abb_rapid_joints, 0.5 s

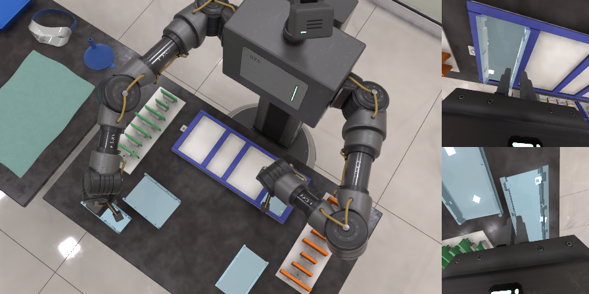R joints 99 10 -129 51 -65 30 -133, 676 -236 67, 0 0 -100, 100 -5 0, 6. L joints 99 24 -111 135 -67 7 19, 315 165 62, -25 0 -97, 0 -100 0, 20. Torso joints 740. Base. Camera 712 204 1454, -27 -18 -95, -57 82 1
T_ROB_R: MoveAbsJ [99.0,10.0,-128.8,50.9,-65.1,29.6,-132.8], vmax, fine, tool0;
T_ROB_R: g_MoveTo 6.3;
T_ROB_L: MoveAbsJ [98.8,23.6,-110.8,135.0,-67.3,7.3,19.1], vmax, fine, tool0;
T_ROB_L: g_MoveTo 20.3;
Set_torso [740.5];
Set_base [0.0,0.0,0.0];

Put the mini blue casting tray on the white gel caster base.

T_ROB_R: MoveAbsJ [102.0,17.3,-114.7,81.5,-71.6,13.1,-94.1], vmax, fine, tool0;
T_ROB_R: g_MoveTo 0.1;
T_ROB_L: MoveAbsJ [103.3,27.6,-112.7,126.4,-68.8,11.1,5.9], vmax, fine, tool0;
Set_torso [739.2];
